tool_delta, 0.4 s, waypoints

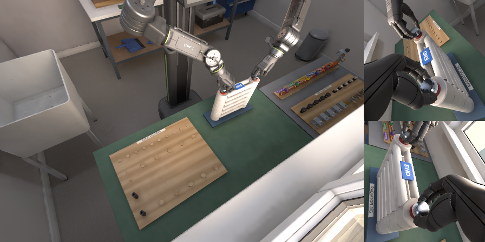R 213 610 578, -2 100 1, 98 2 -21, 23, tips 11 21 104, 19 56 105, 4 57 105, -8 34 48, -18 34 44. L 391 611 671, 1 100 1, 77 -1 64, 23, tips 15 -22 104, 20 -58 105, 6 -57 105, -8 -34 48, -18 -34 43. Base. Camera 1642, 2 84 54, 100 -2 0

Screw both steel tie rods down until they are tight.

R499500499499501599486t504517495i499491498m501491497r499501499l500501499 L501500499501499598485t500483495i499509498m500509497r500499499l500499499 B500500500
